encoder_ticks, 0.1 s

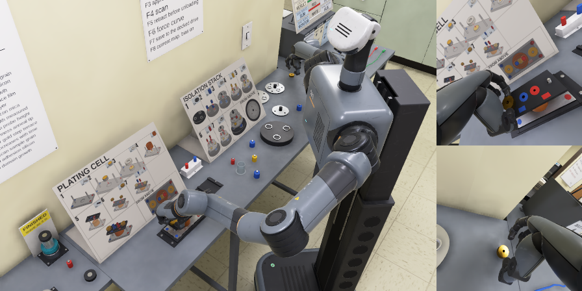R joints -41 51 47 49 69 -38 -1, -41 -883 36, 0 0 -100, 25 -97 0, 24, tips 17 19 108, 26 74 109, 6 44 75, -13 40 67. L joints 64 56 -93 101 43 -29 48, 592 92 57, 0 1 -100, -79 62 0, 11, tips 17 -27 107, 25 -64 109, 6 -45 64, -13 -42 57. Torso joints 755. Base. Camera 505 948 1167, -6 -74 -67, -100 8 0
1583,2628,2578,2606,2835,1615,2036,24,17,19,108,26,74,109,6,44,75,-13,40,67,2778,2686,986,3195,2538,1716,2590,11,17,-27,107,25,-64,109,6,-45,64,-13,-42,57,755,0,0,2048

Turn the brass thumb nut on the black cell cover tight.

1582,2628,2579,2608,2834,1614,2038,23,17,19,108,26,74,109,6,44,74,-13,40,66,2865,2684,899,3176,2708,1815,2405,0,19,-36,104,24,-52,103,6,-45,64,-13,-42,57,754,0,0,2048
